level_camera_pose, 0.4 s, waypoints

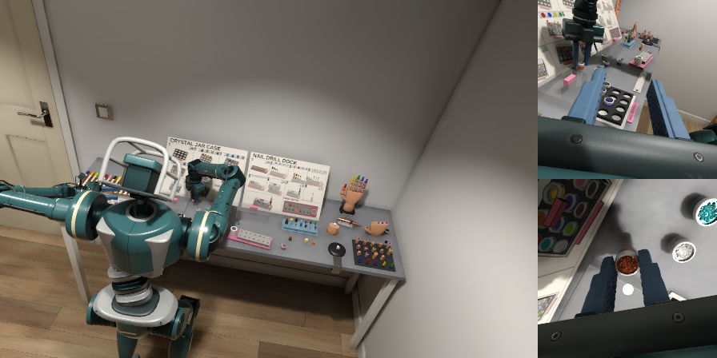R -181 1321 1404, 0 100 0, 63 0 -77, 24. L -506 1182 1228, 99 0 16, 16 -1 -99, 44. Base. Camera 1369, 10 63 77, 99 -16 0
R455830601500600500563500423024 L373795557599500516516499401044 B500500500

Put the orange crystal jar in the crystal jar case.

R442824591500600500563500423000
